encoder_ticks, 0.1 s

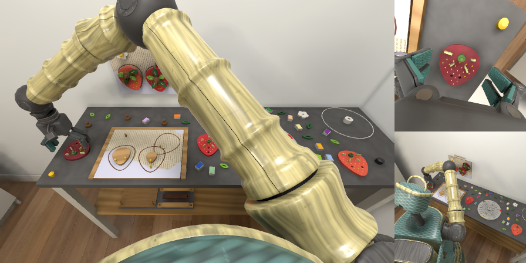R joints 117 -11 47 76 135 58 78, 747 264 45, 0 -1 -100, 26 97 -1, 112. Torso joints 561. Base. Head -22 46. Camera 125 -30 611, 64 -26 -72, -37 -93 0
3376,1920,2588,2909,3581,2706,2931,112,561,0,0,2048,1799,2571

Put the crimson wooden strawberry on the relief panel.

3371,1919,2585,2908,3578,2702,2931,112,561,0,0,2048,1799,2571
